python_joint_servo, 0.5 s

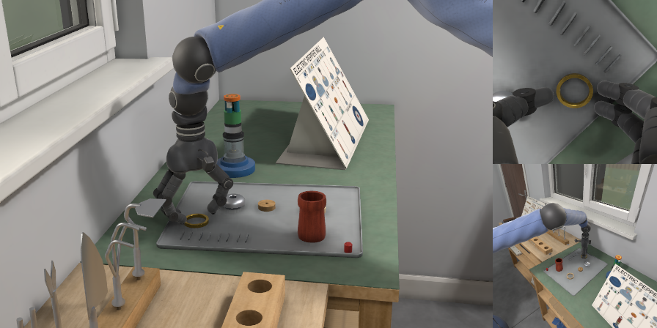R joints -18 115 -10 84 -62 27 94, 565 -897 27, 0 0 -100, 100 -2 0, 57, tips 0 -40 166, 15 39 166, -15 39 167. Torso joints 504. Base. Camera 1051 273 647, -43 -82 -37, -88 48 -3
arm.servo_j([-0.313, 2.014, -0.180, 1.470, -1.082, 0.463, 1.640])
arm.gripper.move(0.057)
arm.move_thumb(0.000, -0.040, 0.166)
arm.move_index(0.015, 0.039, 0.166)
arm.move_middle(-0.015, 0.039, 0.167)
torso.move(0.504)
base.move(0.000, 0.000, 0.000)

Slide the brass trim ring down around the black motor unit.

arm.servo_j([-0.330, 1.998, -0.174, 1.472, -1.069, 0.445, 1.645])
arm.gripper.move(0.032)
arm.move_thumb(0.000, -0.028, 0.159)
arm.move_index(0.015, 0.025, 0.160)
arm.move_middle(-0.015, 0.025, 0.160)
